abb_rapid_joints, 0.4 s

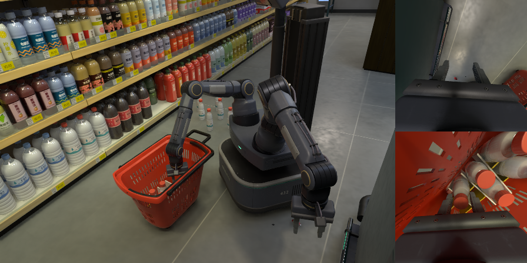R joints -22 81 0 69 -29 41 -39, 517 43 214, 0 0 -100, 100 -10 0, 42. L joints 36 29 -54 75 22 67 -27, 207 682 481, -1 0 -100, 86 -50 -1, 58. Torso joints 32. Base. Camera 617 1138 1198, -17 -84 -52, -97 25 -8
T_ROB_R: MoveAbsJ [-21.6,81.4,-0.2,68.6,-28.7,41.4,-39.3], vmax, fine, tool0;
T_ROB_R: g_MoveTo 41.8;
T_ROB_L: MoveAbsJ [36.0,29.2,-54.1,74.9,22.1,66.9,-27.3], vmax, fine, tool0;
T_ROB_L: g_MoveTo 58.2;
Set_torso [31.8];
Set_base [0.0,0.0,0.0];

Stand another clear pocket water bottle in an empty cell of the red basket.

T_ROB_R: MoveAbsJ [-23.7,69.8,0.6,75.4,-26.7,46.5,-37.0], vmax, fine, tool0;
T_ROB_R: g_MoveTo 57.8;
Set_base [0.0,0.1,0.0];
